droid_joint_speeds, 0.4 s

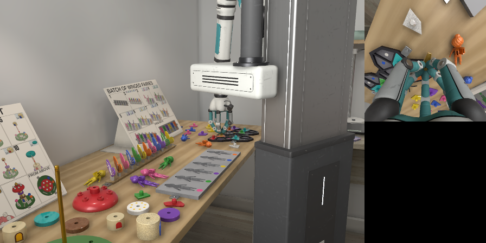R joints 22 45 122 1 13 -41, 440 -149 56, 0 0 -100, 95 31 0, 6, tips 0 -13 145, 13 -4 145, 6 9 145, -5 8 144, -10 -4 144. Torso joints 765. Base. Camera -652 801 407, 81 -55 -21, -57 -82 -2

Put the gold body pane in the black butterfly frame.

[0.34, 0.12, -0.35, 0.03, 0.22, -1.74, 1.00, 0.000, 0.000, 0.000, 0.000, 0.000, 0.000, 0.000, 0.000, 0.000, 0.000, 0.000, 0.000, 0.000, 0.000, 0.000, 0.000, 0.000, 0.000, 0.000]
